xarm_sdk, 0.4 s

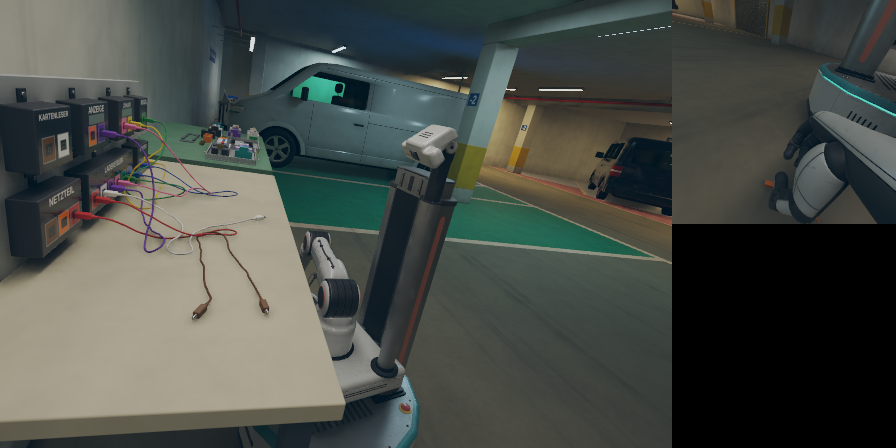R -230 -500 134, -39 -5 -92, -23 97 4, 12, tips 25 44 155, 24 93 157, 9 62 105, -14 57 94, -30 55 85. Base. Camera 639 824 1210, -50 -81 -31, -86 47 18
arm.set_servo_cartesian([-230.1, -500.1, 134.4, 177.6, -23.2, -165.8])
arm.set_gripper_position(76)
arm.move_thumb(24.5, 43.6, 154.8)
arm.move_index(24.5, 92.6, 156.7)
arm.move_middle(8.7, 61.6, 105.3)
arm.move_ring(-13.9, 56.7, 94.3)
arm.move_little(-30.5, 55.2, 84.5)
base.move(0.0, 0.0, 0.0)

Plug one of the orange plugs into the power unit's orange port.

arm.set_servo_cartesian([-218.3, -492.2, 55.3, 177.0, -26.1, -166.1])
arm.set_gripper_position(75)
arm.move_thumb(24.5, 43.8, 154.8)
arm.move_index(24.4, 92.1, 156.5)
arm.move_middle(9.2, 61.8, 105.1)
arm.move_little(-30.2, 55.3, 84.7)
